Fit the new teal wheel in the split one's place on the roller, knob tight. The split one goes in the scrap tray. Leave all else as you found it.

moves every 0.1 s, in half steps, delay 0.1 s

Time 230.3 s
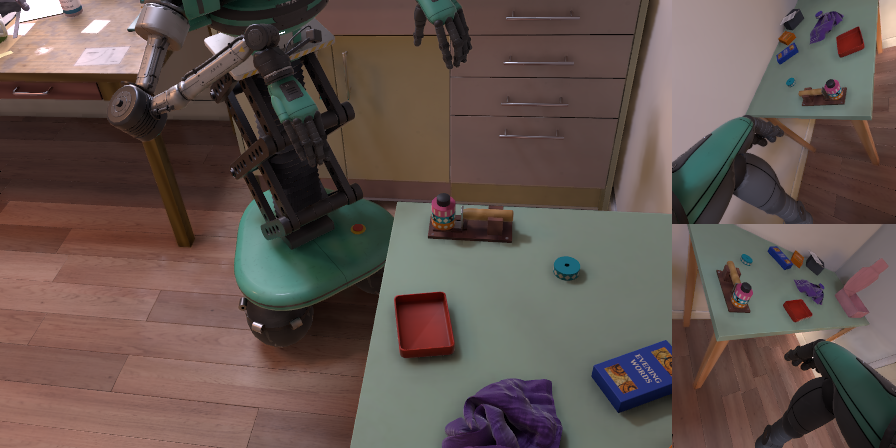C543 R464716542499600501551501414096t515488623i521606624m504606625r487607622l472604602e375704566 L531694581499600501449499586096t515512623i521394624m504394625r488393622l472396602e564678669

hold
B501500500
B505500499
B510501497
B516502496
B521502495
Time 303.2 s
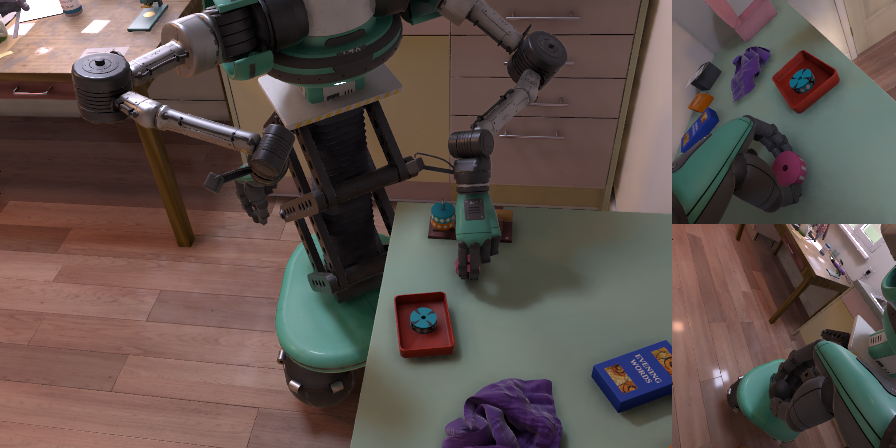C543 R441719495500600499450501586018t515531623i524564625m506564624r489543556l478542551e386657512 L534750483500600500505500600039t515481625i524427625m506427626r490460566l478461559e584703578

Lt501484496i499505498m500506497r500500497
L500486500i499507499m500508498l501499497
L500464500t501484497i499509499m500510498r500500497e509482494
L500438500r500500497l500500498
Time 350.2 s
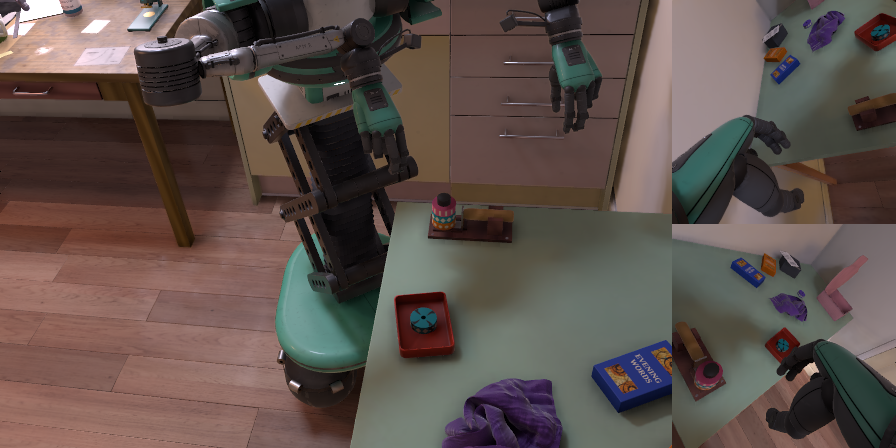C543 R502705510501600500528500404044t515518624i523576626m506577625r490540566l478539559e416645500 L588709535500600500482500598054t515488624i524419626m507419625r490460566l478461560e599659644

R494494500
hold
R500500500
hold
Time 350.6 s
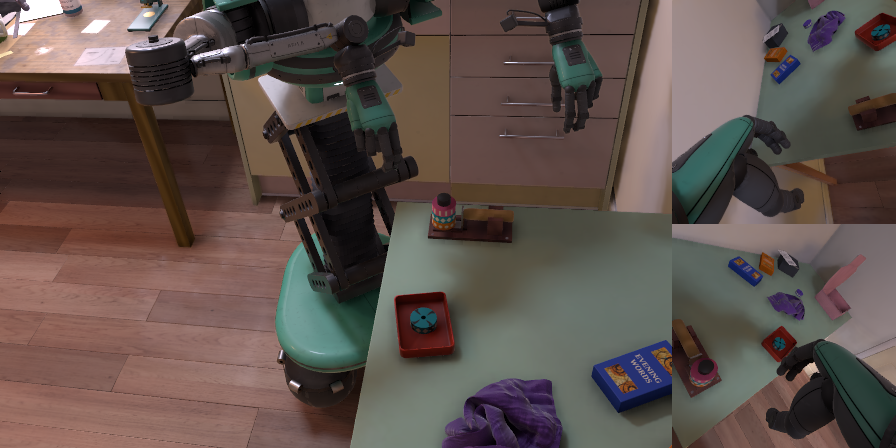C543 R501704510501600500528500404044t515518624i523576626m506577625r490540566l478539559e415645501 L588709535500600500482500598054t515488624i524419626m507419625r490460566l478461560e599659643

hold
hold
hold
hold
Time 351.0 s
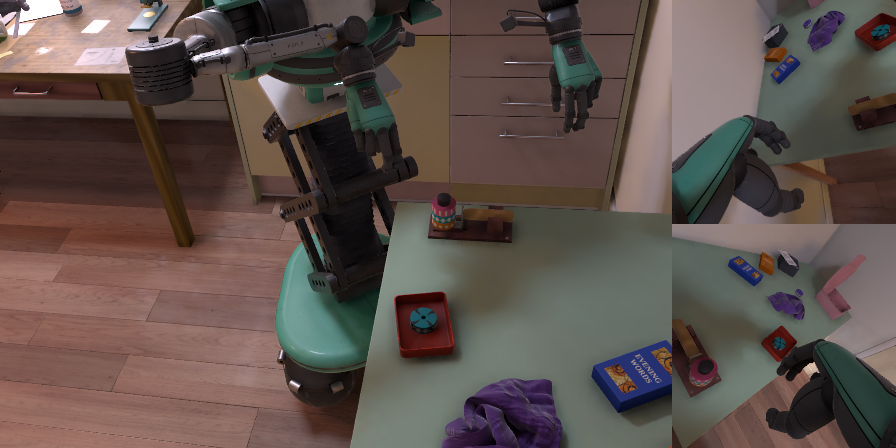C543 R501704510501600500527500404044t515518624i523576626m506577625r490540566l478539559e415645501 L588709535500600500482500598054t515488624i524419626m507419625r490460566l478461560e599659643

hold
hold
hold
hold
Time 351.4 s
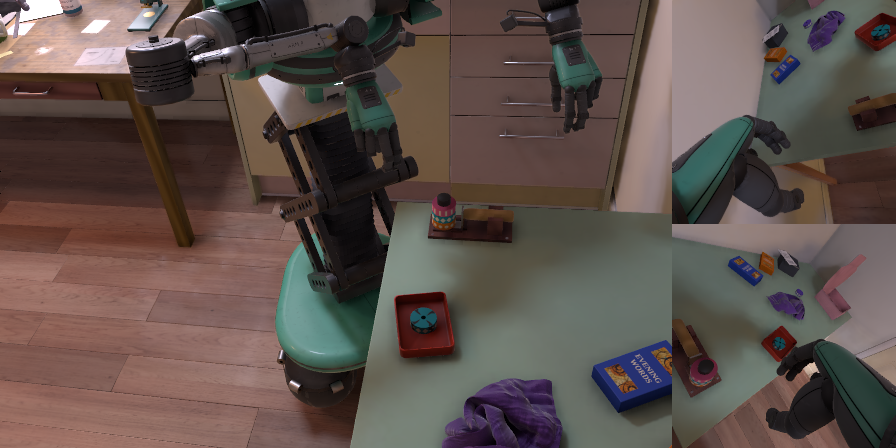C543 R501704510501600500527500404044t515518624i523576626m506577625r490540566l478539559e415645501 L588709535500600500482500598054t515488624i524419626m507419625r490460566l478461560e599659643

done
